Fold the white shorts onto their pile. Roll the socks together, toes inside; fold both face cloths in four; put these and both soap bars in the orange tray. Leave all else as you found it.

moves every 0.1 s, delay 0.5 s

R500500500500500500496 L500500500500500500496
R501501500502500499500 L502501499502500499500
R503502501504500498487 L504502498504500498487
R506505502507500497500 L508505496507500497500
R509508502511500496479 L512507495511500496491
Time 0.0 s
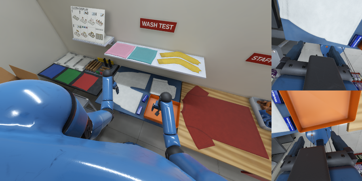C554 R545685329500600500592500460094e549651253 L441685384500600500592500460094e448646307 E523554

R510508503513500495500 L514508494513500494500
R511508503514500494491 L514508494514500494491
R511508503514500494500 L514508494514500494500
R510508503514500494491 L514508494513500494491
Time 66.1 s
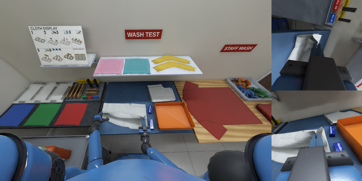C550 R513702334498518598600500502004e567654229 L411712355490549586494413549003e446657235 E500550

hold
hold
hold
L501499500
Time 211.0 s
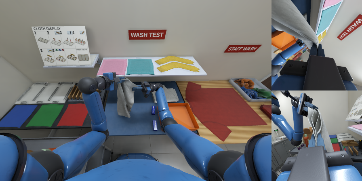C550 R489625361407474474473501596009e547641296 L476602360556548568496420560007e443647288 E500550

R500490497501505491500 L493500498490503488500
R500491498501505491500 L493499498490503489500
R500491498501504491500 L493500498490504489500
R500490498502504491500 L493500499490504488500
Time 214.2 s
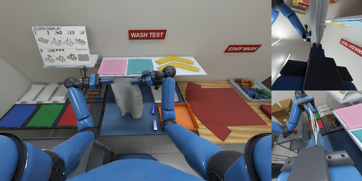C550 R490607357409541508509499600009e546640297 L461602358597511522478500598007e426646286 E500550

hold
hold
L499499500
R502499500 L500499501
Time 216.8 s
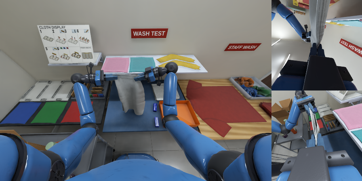C550 R495607366409541508509500600009e549636302 L466602367597511522478500598007e428643291 E500550

R504499504 L502499504 B496503500
R504499504 L501499503 B496503500
R504499504 L501500503 B496502500
R504499504 L502499504 B496502500
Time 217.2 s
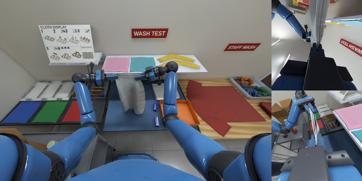C550 R496606367409541508509499600009e550636303 L467602368597511522478500598007e428643293 E500550

R504499504 L502499504 B496502500
R504499504 L502499503 B496502500
R504499503 L501499503 B497502501
R503499502 L500499503 B497502501
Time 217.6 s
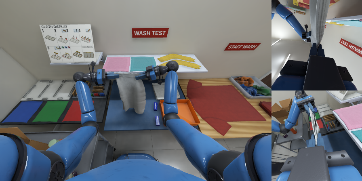C550 R497607369409541508509500600009e550635304 L468602370597511522478500598007e429642294 E500550

R502500502 L500499502
R500499499 L500499499 B501500500
L500499498
R501500500
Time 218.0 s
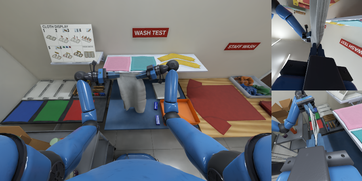C550 R498607371409541508509500600009e550634305 L469602372597511522478500598007e429641295 E500550

hold
hold
hold
hold
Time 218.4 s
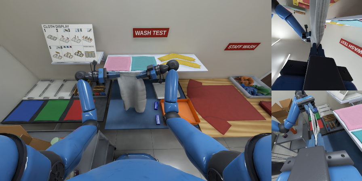C550 R498606371409541508509499600009e551634305 L470602372597511522478500598007e429641296 E500550

hold
hold
hold
hold
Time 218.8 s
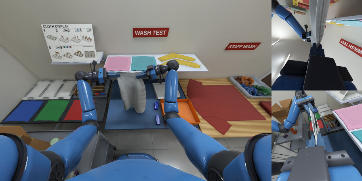C550 R498607371409541508509500600009e551634305 L470602372597511522478500598007e429641295 E500550

R500499499 L500499499
hold
hold
hold
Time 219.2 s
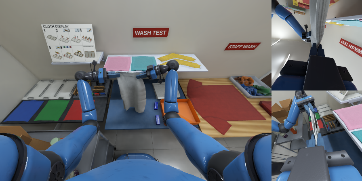C550 R498607371409541508509500600009e551634305 L470602372597511522478500598007e429641295 E500550

R500499508 L499500508
R499500517 L498500517500501500500
R499501523 L497500523
R498502527 L496502527500501500500
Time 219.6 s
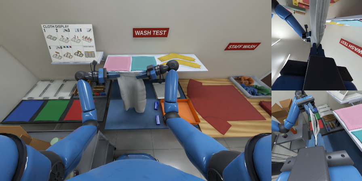C550 R498607371409541508509500600009e551634305 L470602372597511522478500598007e429641295 E500550

R498503526500501500500 L496504525
R499504521 L496505521500501499500
R500505513 L497506514
R501506507 L498507506500501500500
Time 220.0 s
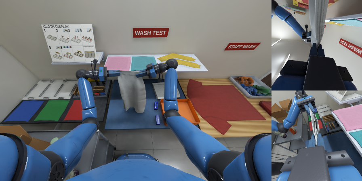C550 R498607376409541508508500600009e550632308 L469602377597511521479499598007e429639298 E500550

R501511499 L498512498
R501516492500501500500 L498517492
R501520487 L498520487
R501520484501500500500 L499520484
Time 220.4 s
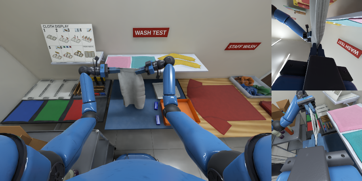C550 R497609386409541508509500600009e550626312 L468605387598510519481500598007e428633305 E500550

R501518483502499500500 L499518482501500500500
R501514482503499500500 L498515481503500500500
R501512480503499500500 L498512480503499501500
R501511479502499500500 L499511478503499501500
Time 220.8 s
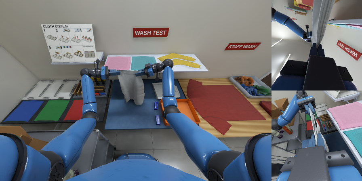C550 R496615386409541508509500600009e550628311 L468611387598511518482500598007e428633304 E500550

R501510478503499500500 L499510476503500500500
R501510477503499500500 L498510476502500500500
R501510476503498500500 L498510475502500500500
R501509476503498500500 L499509475503500500500
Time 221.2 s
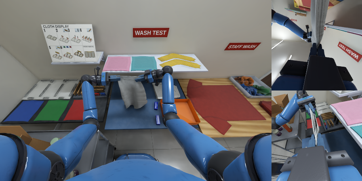C550 R496623379409541509508497600009e550635304 L468619379598511519481497598007e429640297 E500550

R501509476503499500500 L499509475503500501500
R501510476503499500500 L499510475503500501500
R501510477503498500500 L499511476503500500500
R501511477503498500500 L498511477503500500500
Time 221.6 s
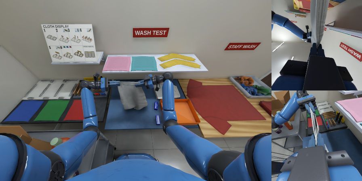C550 R496628369409541509507493600009e550642295 L467624370597511520480493598007e430646287 E500550

R500512479 L498511478502499500500
R500513480 L499512479
R501513480 L499513479500498500500
R501513480 L499514480500498500500
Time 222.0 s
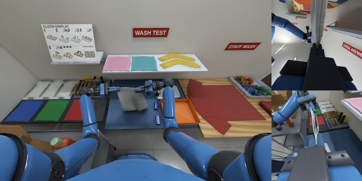C550 R496632359409541509504488599009e550647286 L467628359597511521480488597007e432651277 E500550

R501514480 L499514480500498500500
R501514481 L499514480
R501515481 L499515480500498500500
R501515481 L499515481
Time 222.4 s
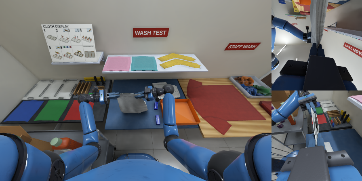C550 R496638350409541509503486599009e549651276 L467634351597511523479486597007e434654267 E500550

R500515481 L499515481500498499500
R500516482 L499516481500498499500
R501516482 L499516481500498500500
R501516482 L499516482500498500500
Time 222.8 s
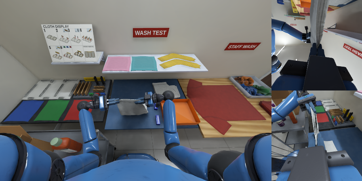C550 R495645342409541509503486599009e549655266 L467640342596511526476486596007e437656257 E500550

R501517482 L499517483500498500500
R501517483 L499517483500498500500
R501517483 L499517482500498500500
R500518483 L499518483
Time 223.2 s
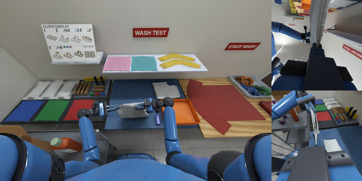C550 R495652334409541508503486599009e550656256 L466648334595510529473487595007e441657246 E500550

R500517484 L499517485500498500500
R501516486 L499516486
R501512489 L500513489499499500500
R501509492 L500509492499499500500
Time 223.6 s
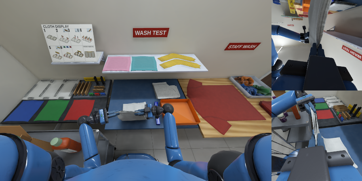C550 R495660327409541508503487599009e550657246 L466655327594510532470486594007e445657238 E500550

R501505496 L499504496
hold
hold
hold
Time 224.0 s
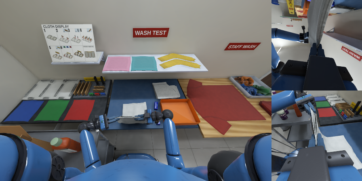C550 R495667321409541508503487599009e550657238 L466663321593510534467487594007e450656231 E500550

hold
hold
hold
hold
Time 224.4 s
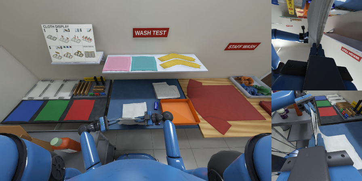C550 R495669319409541508503487599009e550657235 L466665319593511535467487593007e451655229 E500550

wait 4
R499499501 L498499501 B499499500
R498499503 L497499504 B497498500
R497499506 L495499506 B494496500
R496499508 L494499507 B491495500
R495498508 L494499508 B490494500
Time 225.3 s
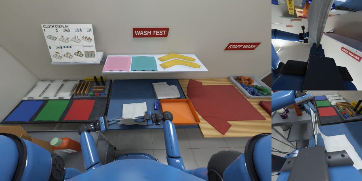C550 R495669319409541508503487599009e550657235 L466665319593511535467487593007e451655229 E500550

R494498509 L493498509 B489493500
R493499511 L492499511 B488492500
R493499512 L492500512 B488493500
R494499511 L492499511 B489493500
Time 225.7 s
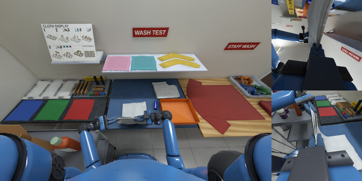C550 R494669321409541508503487599009e550657237 L465665321593511535467487593007e450656231 E500550

R494499510 L492499510 B490494500
R495499509 L494500508 B492495500
R497500506 L496500506 B494496500
R498499504 L497500504 B496498500
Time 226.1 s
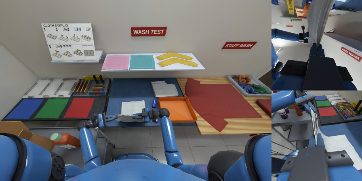C550 R490669326409541508503486599009e549657242 L462665326593511535467487593007e447657237 E500550

hold
hold
R499500500
R500499500 L500499500
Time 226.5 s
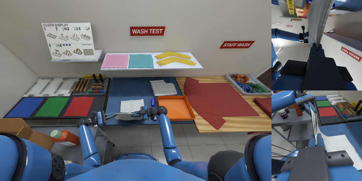C550 R488669330409541508503486599009e549657247 L459665330593511535467487593007e444657241 E500550

Re500503501 Le500503500
Re500507501 Le500507500
Re500510502 Le500510500
Re500512503 L499498500e500512501
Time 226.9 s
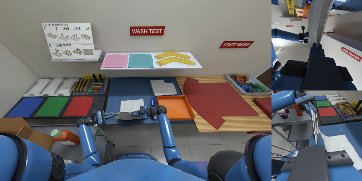C550 R488669330409541508503486599009e549657247 L459665331593511535467487593007e444657241 E500550

Re500515504 Le499515501
Re499517505 Le499518501
Re499519505 Le499519502
Re499519506 Le499520502
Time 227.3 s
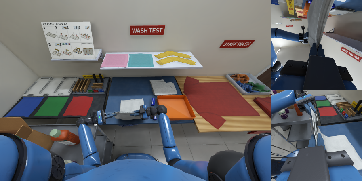C550 R487667330409541508503486599009e549657247 L459663331593511535467487593007e444657241 E500550

Re499519507 Le498520503
Re499519508 Le498520503
Re499519508 Le498520504
Re499518508 Le498519504
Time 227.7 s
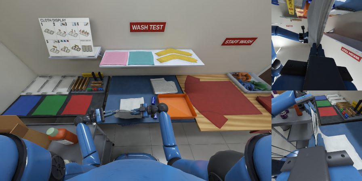C550 R488660330409541509503486599009e549656249 L459656331593511535467487593007e444656241 E500550

Re499516508 L500500500e498517504
Re499514507 Le498515503
Re499512506 L500500499e498512503
R500500500e500509504 Le499509502
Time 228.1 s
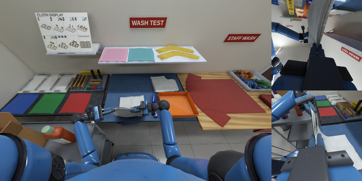C550 R488651330409541508503487599009e549656251 L459647331593511535467487593007e443656243 E500550

Re500505503
hold
hold
R501496499 L500497499
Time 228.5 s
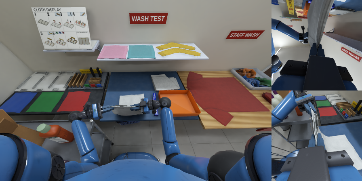C550 R488644330409541508503487599009e549656255 L459639331593511535467487593007e442657244 E500550

R501492498 L500492499501500500500
R501486498501500500500 L499487498
R500482498502499500500 L499483498
R500481498 L500481498501500500500
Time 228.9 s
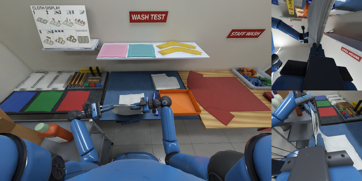C550 R487642331409541508503486599009e548656256 L459637331593511535467487593007e442657245 E500550

R501480498 L500480497
R501480498501500501500 L500480497501500500500
R501480497502499501500 L500481497
R501480497 L499481498501500500500
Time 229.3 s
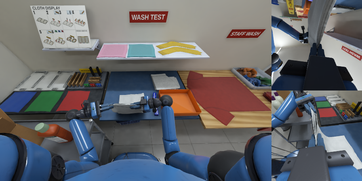C550 R488637330409541509503486599009e548656257 L459633330593510535467486593007e441657246 E500550

R501481498 L499481498
R501485498501500500500 L500485498501500500500
R501489499 L500490498
L499495499
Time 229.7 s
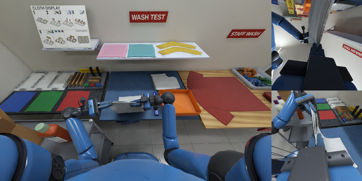C550 R488629329409541509502484599009e548655262 L459624329593510535467485593007e440657248 E500550

R501498499
hold
hold
hold
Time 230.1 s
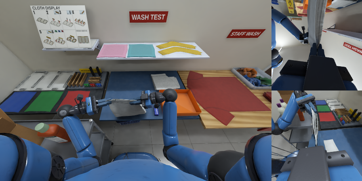C550 R488621328409541509502483598009e547654267 L459617328593510535467484593007e438657251 E500550

hold
hold
hold
hold
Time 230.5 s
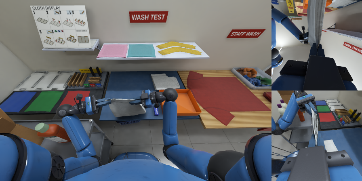C550 R488620328409541509502483598009e547654268 L459616328593510535467484593007e438657252 E500550

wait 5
R501498500500499499500 L500499500500500499500
R502496500500499497500 L501499500500500497500
R504493500501500494500 L502500500500500494500
R505491500501500492500 L503500500500500492500
R505491500500500492500 L503500499500499491500
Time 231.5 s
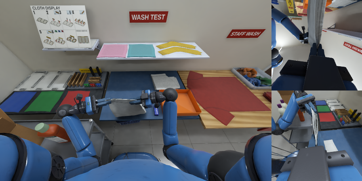C550 R488620328409541509502483598009e547654268 L459616328593510535467484593007e438657252 E500550

R504491500500500492500 L503500499500499491500
R503493500500500494500 L503499499500500493500
R502495500500500497500 L502499500500500496500
L500500500500500498500
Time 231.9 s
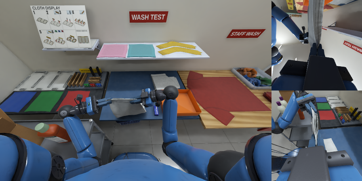C550 R489618328412547509500482598009e547653272 L460616328594504534466486593007e438657251 E500550

hold
hold
hold
hold
